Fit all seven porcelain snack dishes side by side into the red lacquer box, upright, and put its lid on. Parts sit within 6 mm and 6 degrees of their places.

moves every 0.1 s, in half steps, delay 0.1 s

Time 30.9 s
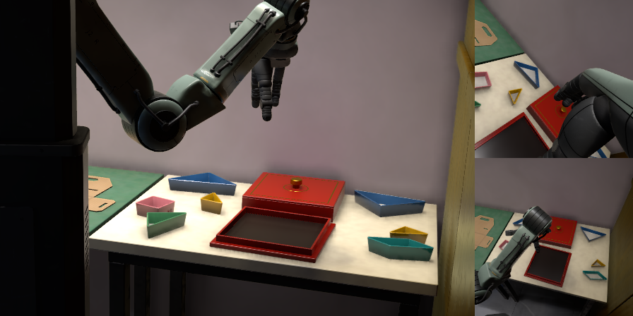C515 R516577643500600500492500600115t519487648i527625649m505626650r484626645e464573583

hold
E500490
E500467
E500443
E500433
E500446
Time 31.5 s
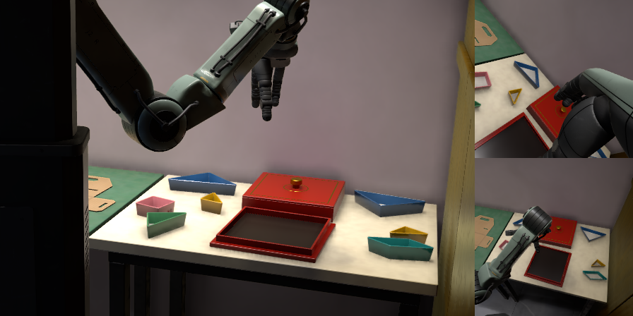C515 R516577643500600500492500600115t519487648i527625649m505626650r484626645e464573583

hold
hold
hold
hold
hold
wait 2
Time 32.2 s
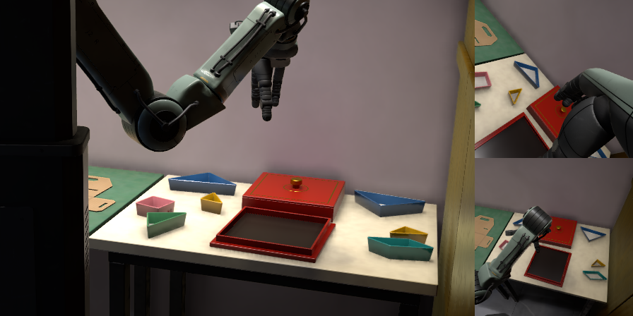C515 R516577643500600500492500600115t519487648i527625649m505626650r484626645e464573583

Rm500498500
Ri497500500m500477498r500488501
Ri495500500m501448482r500451492
Ri493500499m502435455r502430465
Rm502452449r503439437
Rm502479463r504471444
hold
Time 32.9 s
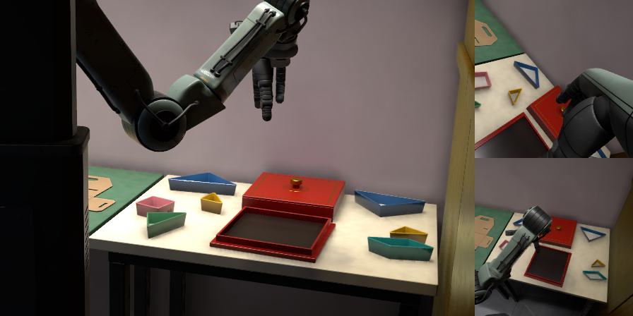C515 R516577643500600500492500600084t519487647i521622650m507558610r485555612e464573583

Rm501498492r500500491
Ri499500500m500499494
R490510501502496499500t500503501i500497500
R477526501504492499500t500507501i500494500r500500499
R460544503509486498500t500510501i500491500
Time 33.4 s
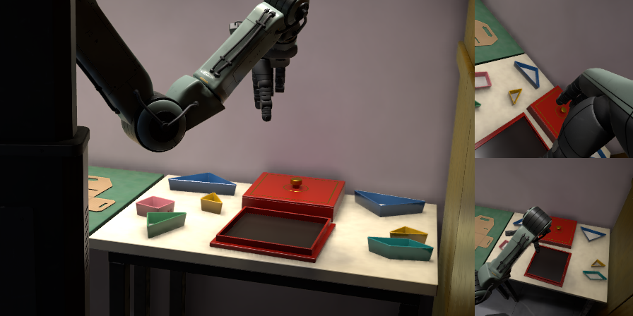C515 R515577643500600500491500600079t520487648i519620650m508552590r487549580e463574583

R444562503513482497500t500511501i500491500
R435570504516480497500t500510500i500490500
R435572504516478497500t500511500i500489500
R436570505514478498500t500510500i500489500
R436572505516478500500t500510500i500489500
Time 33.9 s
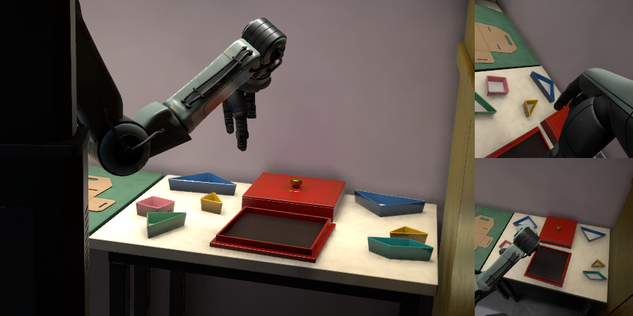C515 R500594645502599513473489596056t520504649i520604650m508552589r487549580e446584575

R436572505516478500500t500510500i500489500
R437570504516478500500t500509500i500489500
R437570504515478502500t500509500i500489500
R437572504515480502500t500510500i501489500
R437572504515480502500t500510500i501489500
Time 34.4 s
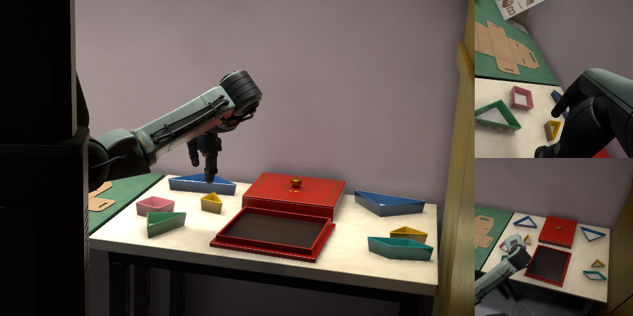C515 R482614647498596527454475585033t520518649i520587650m508552589r487549580e430590568

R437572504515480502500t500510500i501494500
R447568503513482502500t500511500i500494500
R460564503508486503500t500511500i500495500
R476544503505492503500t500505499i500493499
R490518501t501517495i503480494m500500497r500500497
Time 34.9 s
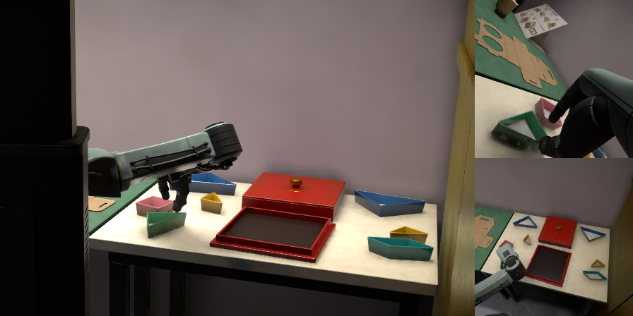C515 R466633649490592538441464572011t520534649i521576650m508552589r487549580e421592563

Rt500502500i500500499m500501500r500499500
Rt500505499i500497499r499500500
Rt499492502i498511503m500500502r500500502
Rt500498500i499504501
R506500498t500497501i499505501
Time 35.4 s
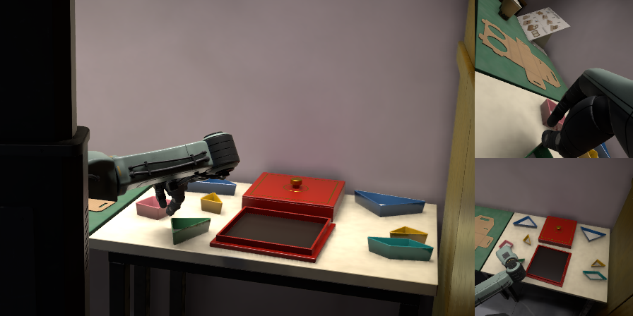C515 R465636649489592539440463571000t520541648i522568649m508553589r486548579e421592563

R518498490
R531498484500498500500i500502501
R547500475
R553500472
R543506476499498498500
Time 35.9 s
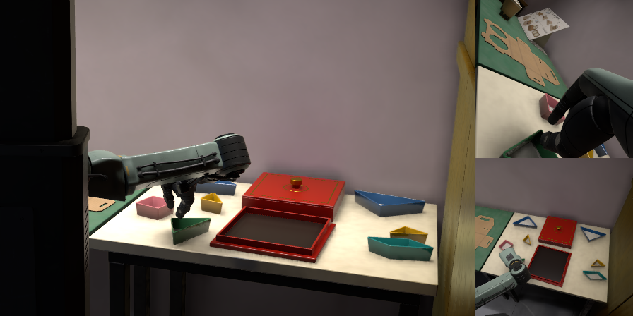C515 R472635645489591539439463570006t520538649i521574650m508552590r487549580e425591564

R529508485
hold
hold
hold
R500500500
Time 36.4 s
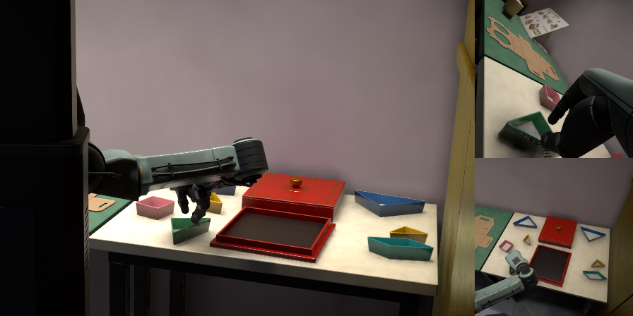C515 R478637642489592539439463570006t520538649i521574650m508552590r487549580e430590566

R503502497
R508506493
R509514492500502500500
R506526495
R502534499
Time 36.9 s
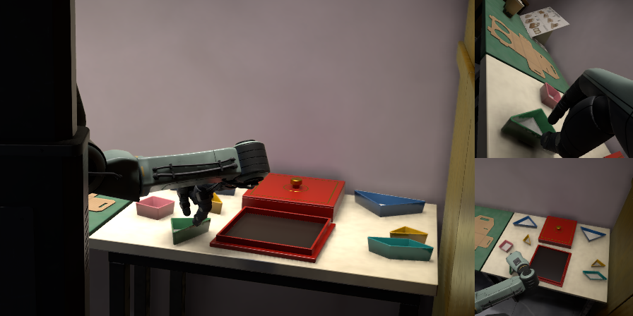C515 R480638641489592539439463570006t520538649i521574650m508552590r487549580e430590565

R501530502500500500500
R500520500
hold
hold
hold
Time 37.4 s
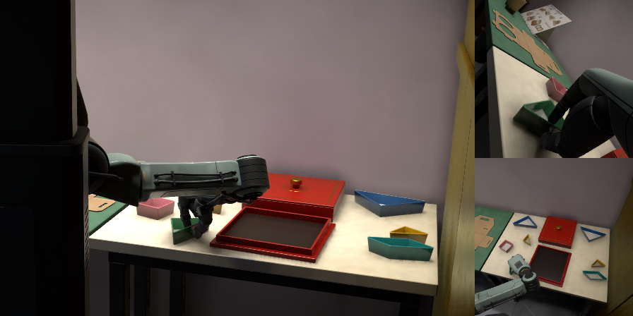C515 R480645641489592539439463570006t520538649i521574650m508552590r487549580e431590566

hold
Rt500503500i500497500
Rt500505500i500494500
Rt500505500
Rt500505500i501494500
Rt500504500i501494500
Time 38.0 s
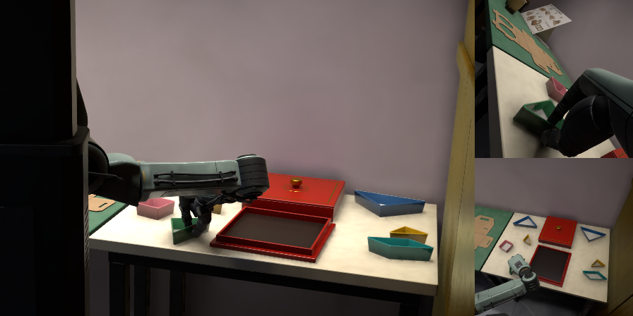C515 R480645641489592539439463570000t520543649i522569651m508552590r487549580e431590566

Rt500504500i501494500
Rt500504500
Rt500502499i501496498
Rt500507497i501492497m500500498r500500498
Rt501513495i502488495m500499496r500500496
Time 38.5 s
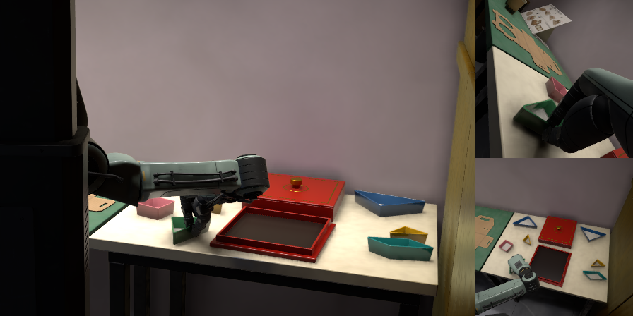C515 R480644641489592539439463570000t520544649i523563650m508552590r487549580e431590566

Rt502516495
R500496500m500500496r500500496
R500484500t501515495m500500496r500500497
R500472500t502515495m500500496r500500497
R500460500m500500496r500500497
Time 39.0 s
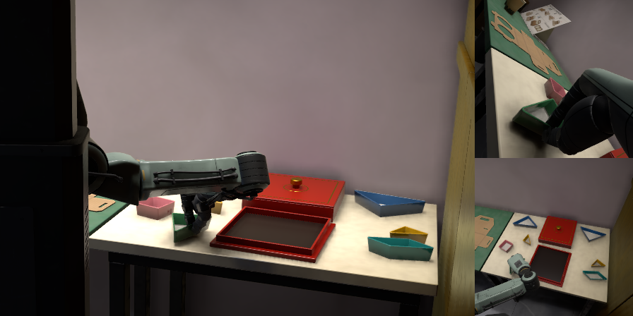C515 R480642641490592539439463571000t520544649i523560650m508552583r487549574e431590566

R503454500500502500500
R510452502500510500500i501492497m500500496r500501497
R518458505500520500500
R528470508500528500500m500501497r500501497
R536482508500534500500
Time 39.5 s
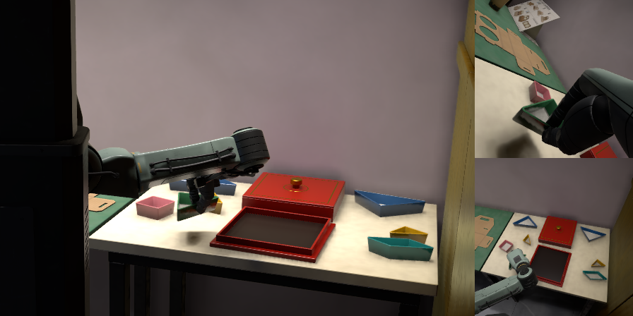C515 R483630642494592539447464577000t520544649i523560650m508552578r487550570e429590565

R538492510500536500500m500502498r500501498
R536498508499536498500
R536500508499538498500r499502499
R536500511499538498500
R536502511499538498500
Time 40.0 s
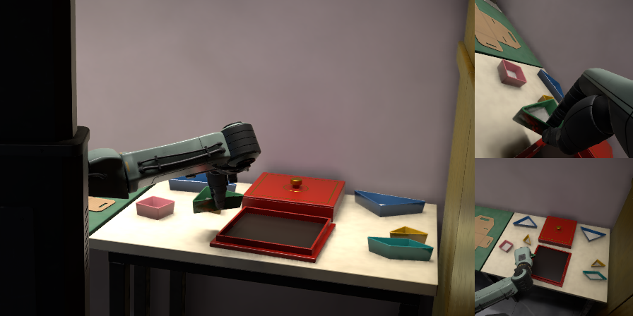C515 R495629644507592537477465591000t520544649i523560650m508554576r486551567e424591562

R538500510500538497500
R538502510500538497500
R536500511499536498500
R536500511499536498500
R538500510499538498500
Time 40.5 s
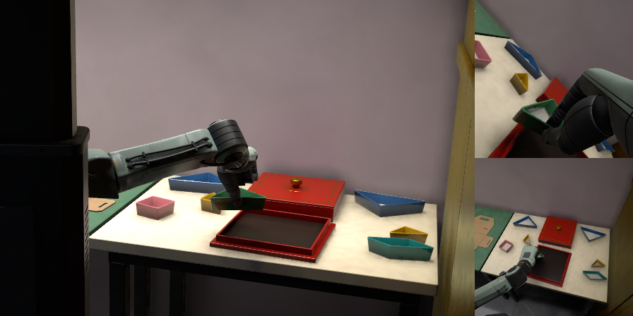C515 R506629647520593531510466594000t520544649i523560650m508554576r486552567e420592561

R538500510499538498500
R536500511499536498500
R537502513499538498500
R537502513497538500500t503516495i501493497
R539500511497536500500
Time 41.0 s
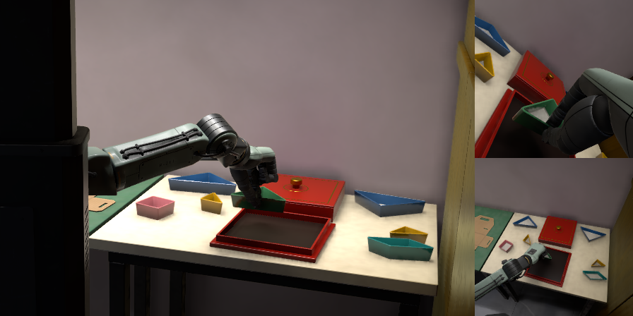C515 R517629649529593521543468584000t520544649i523560650m508554576r486552567e419592562

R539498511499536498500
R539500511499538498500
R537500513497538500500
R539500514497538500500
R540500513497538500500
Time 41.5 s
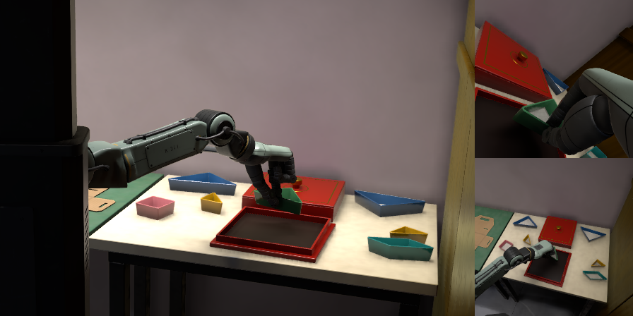C515 R528629652534594508570469564000t520544649i523560650m508554576r486552567e424591568

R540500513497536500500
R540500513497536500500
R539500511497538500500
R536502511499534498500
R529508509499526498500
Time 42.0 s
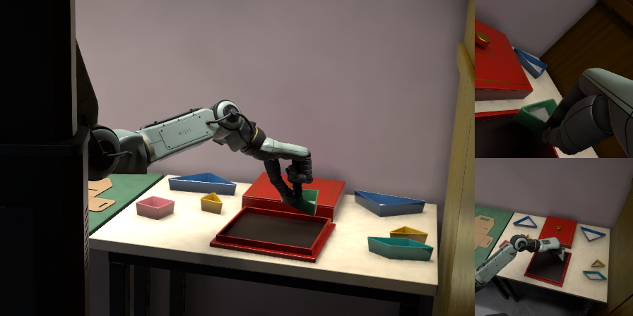C515 R539629654534594495588470536000t520544649i523560650m508554576r486552567e433587579

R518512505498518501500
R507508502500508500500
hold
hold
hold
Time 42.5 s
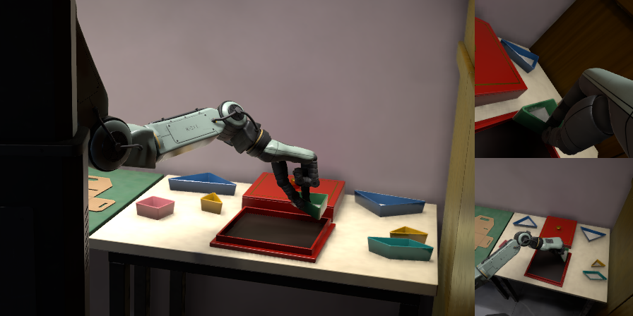C515 R543631655533594491592470526000t520544649i523560650m508554576r486552567e438584585

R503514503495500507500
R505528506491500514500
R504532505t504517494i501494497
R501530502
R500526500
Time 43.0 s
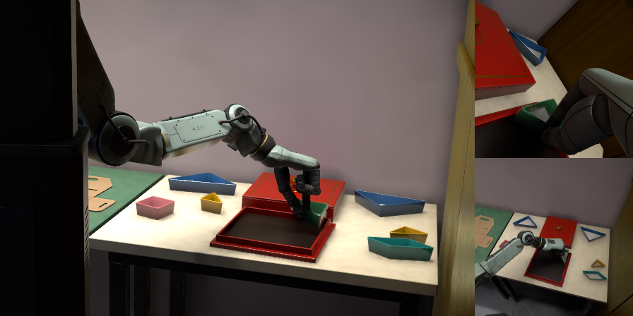C515 R543637656527595487593477527000t520544649i523560650m508554576r486552567e441582588

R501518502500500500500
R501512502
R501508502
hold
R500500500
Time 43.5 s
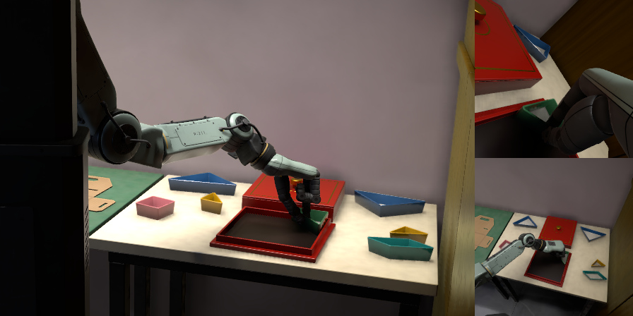C515 R544641656527595487593477528000t520544649i523561650m508554576r486552567e441582589

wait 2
Rt502508497i501497499
Rt501500500i500501500
Rt500499500
hold
Rt500500499i499502501
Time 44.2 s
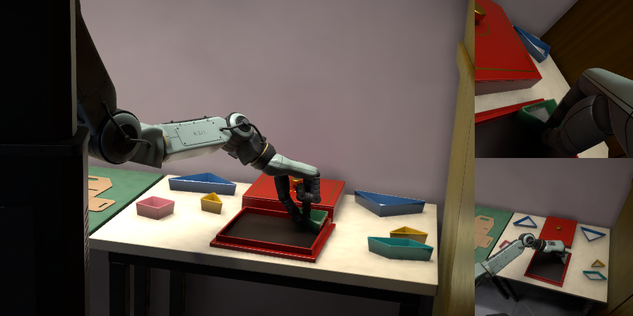C515 R544641656527595487593477527000t520542649i523560650m508554576r486552567e442582589

Ri499503501
Rt501497500i499508502m500500501r500500501
Rt500493500i498516501m500499506r500498505
Rt500492500i498514500m500498509r500499506
R500500500t499496500i499508499m500498509r500499506
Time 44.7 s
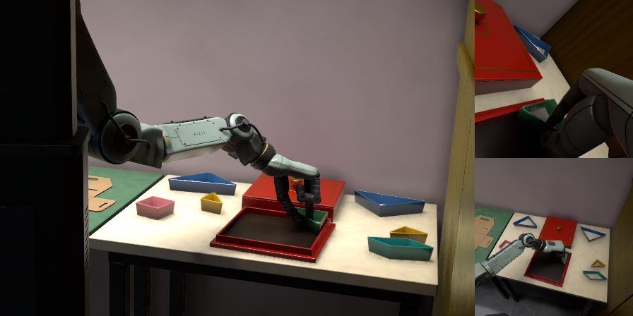C515 R544641656527595487593477528005t520537649i521569652m508553579r486551570e442582589

Rt499500500i500502499m500500506r501499506
Rt500502500m500499504r501499505
R500496500t500503500i500499500m500500503r500498505
R500490500t500503500m500500503r500499503
R500484500t500503500
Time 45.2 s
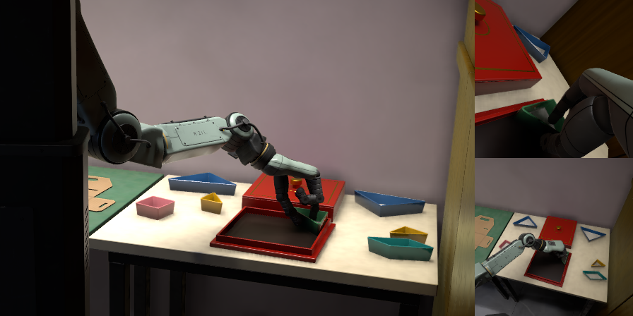C515 R544641656527595487593477528007t519536649i521574650m508551588r487549579e442582589

R500478500m500501501
R494472508498496501500
R483468520496488501500
R471468536493480504500
R460474551490472504500
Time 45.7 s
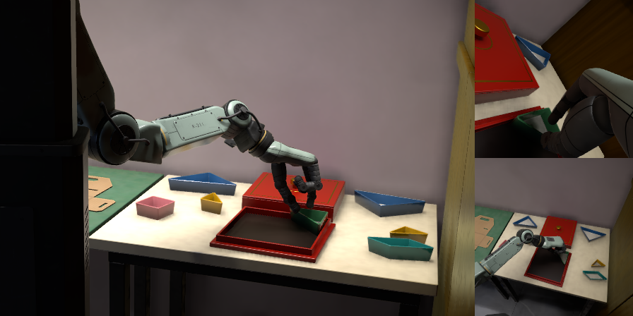C515 R541634659527595486592478534005t520539649i521574650m508553590r487548580e441582589

R455478561487466503500
R452482560487464503500
R452484560489464502500
R451486559489464502500
R451486559489464502500
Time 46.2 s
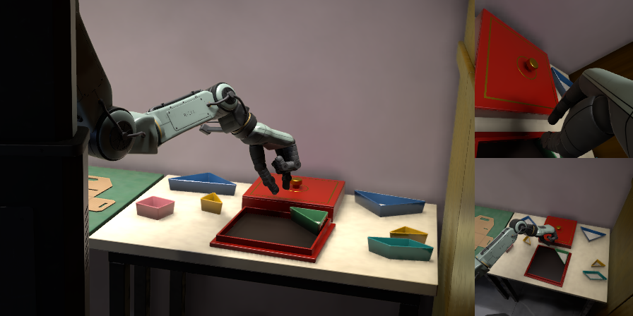C515 R528628676530594484576486564005t520539649i521574650m508553590r487548580e439581593

R452486560487466501500
R452486560487466498500
R451484559487464498500
R452486558489464499500
R454484556490464498500
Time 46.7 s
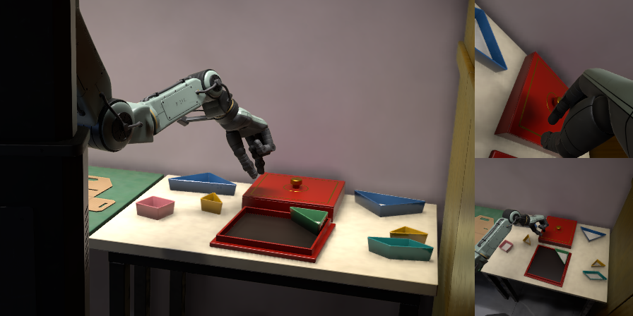C515 R515624692537591483549496587005t520539649i521574650m508553590r487548580e437579600

R452484555490464495500
R452482558490466495500
R452482558490466495500
R452484555491464492500
R452482555491464492500
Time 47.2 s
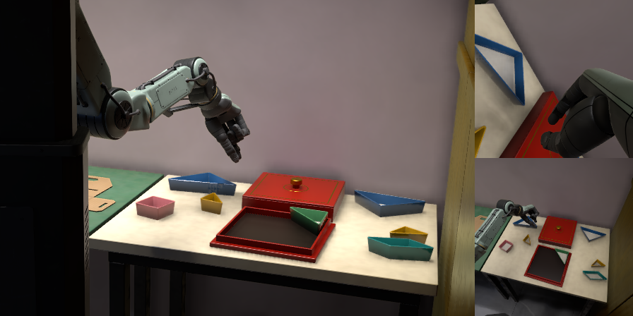C515 R502619709547587489517504598005t520539649i521574650m508553590r487548580e436575607

R454482554492466494500
R455482555493466492500
R452484555494464490500
R454484554494464490500
R452484552495464491500
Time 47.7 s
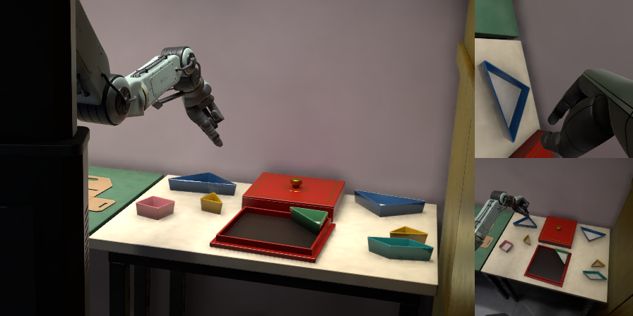C515 R489614725557582500483512598005t520539649i521574650m508553590r487548580e434570616

R455482552496464490500
R455484552496464490500
R462486544498468491500
R469488535499476493500
R482494521499486496500
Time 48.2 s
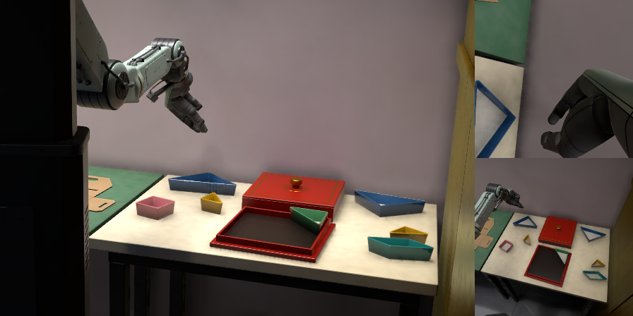C515 R477610739563576516455519587005t520539649i521574650m508553590r487548580e432564624

R494496508500494500500
hold
hold
hold
R500504500
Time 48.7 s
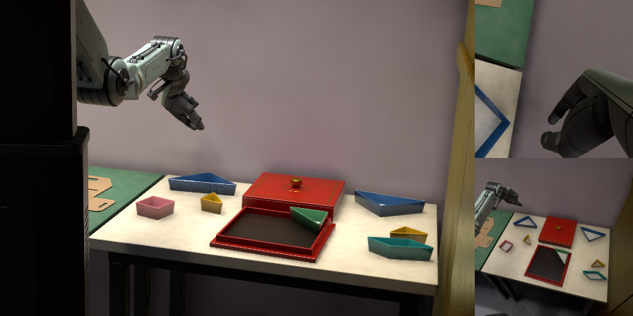C515 R476609741562576519451520585005t520539649i521574650m508553590r487548580e432563625

R500514500e500514500
R500528500e500530500
R500542500e500540500
R500550500e500542500
R500548500e500542500
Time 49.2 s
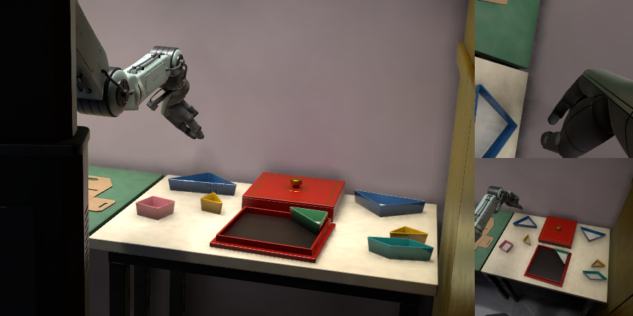C515 R476617741562576518451520585005t520539649i521574650m508553590r487548580e432568625

R500540500e500540500
R500536500e500540500
R500538500e500540500
R500540500e500540500
R500540500e500540500
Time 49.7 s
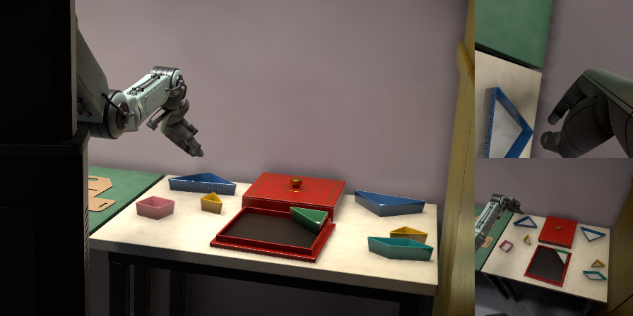C515 R476629741562576519451520585005t520539649i521574650m508553590r487548580e432580625

R500540500e500540500
R500534500e500540500
R500520500e500534500
hold
hold
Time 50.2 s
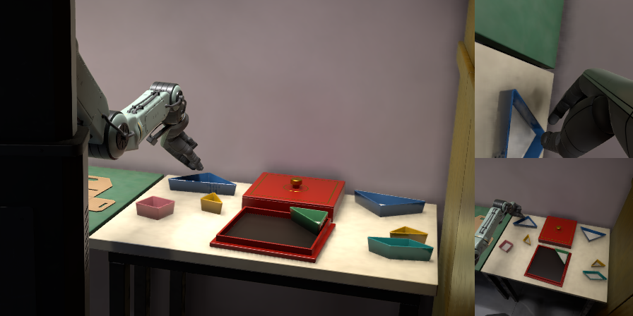C515 R476637741562576519451519585005t520539649i521574650m508553590r487548580e432590625

R499500498
hold
hold
R500522500t500502500i500497500
R500542500t500505500i501494500
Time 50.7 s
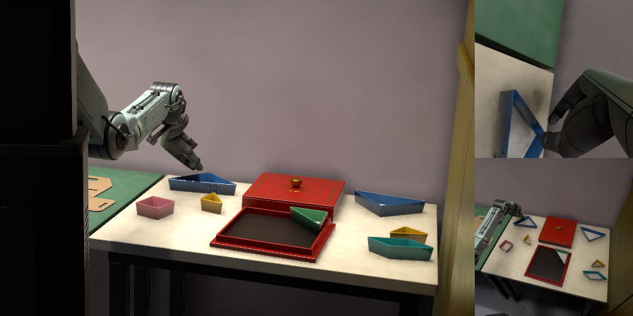C515 R476638741562576519451519585005t520539649i521574650m508553590r487548580e432591625

R500540500
R500528500t500505500i501494500
R499514498t500504500i501494500
R499504498t500504500i501494500
Rt500505500
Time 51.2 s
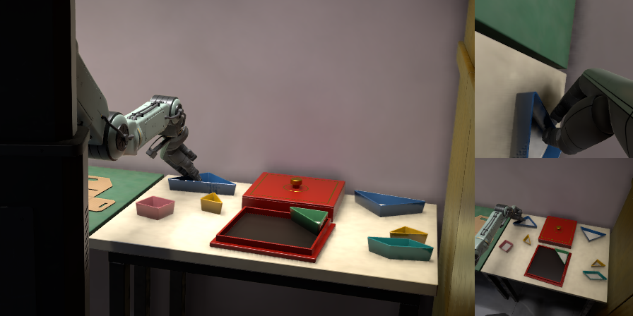C515 R476646741562576519451520585000t520545649i522566651m508553590r487548580e432591625

Rt501505498i501493497m500500499r500500499
R500502500499500498500t501512495i501488495m500500496r500500496
Rt502518493i502484493
R500500500i502487495m500500496r500500496
Ri502489495m500500496r500500497
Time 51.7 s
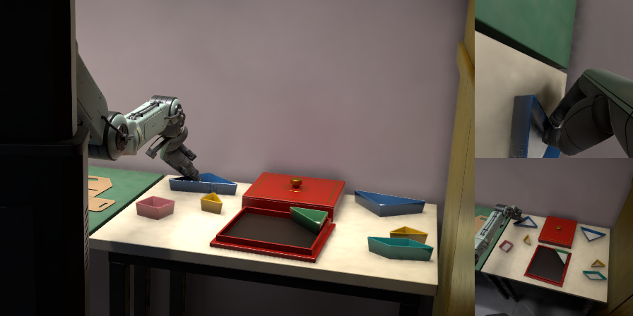C515 R476646741563576518451520585000t519543649i523560649m508553586r487549576e432591625

Rt502519494i502490496m500500496r500500497
Rm500500496r500500497
Ri502490495m500500496r500501497
hold
Rm500500497r500501497
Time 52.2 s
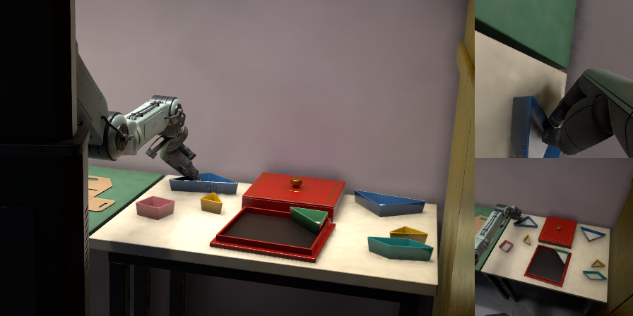C515 R476646741563576518451520585000t520543649i523560649m508553580r487549571e432591625

Rm500501497r500501497
R500498500
R500490500
R500482500t502519493m500501499r500502499
R500470500
R500460500
